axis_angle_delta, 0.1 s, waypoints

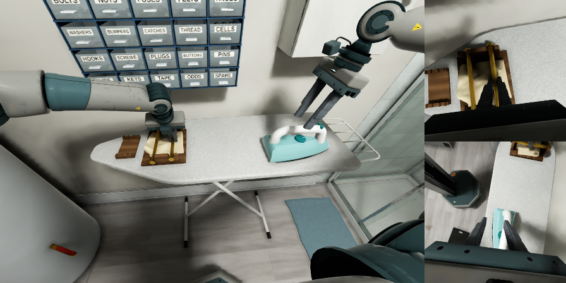R 454 -431 1097, 5 26 -96, 98 -19 0, 50. L 677 -24 925, 34 -7 -94, -21 -98 0, 13. Base. Camera 133 -27 1423, 68 -21 -71, -30 -95 0

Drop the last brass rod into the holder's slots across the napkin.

right position: 0.0 0.0 0.0
left position: 0.0 0.0 -1.1; rotation: -0.56 0.44 -0.70 0.4; gripper: 3.2
base: 0.0 0.0 0.0
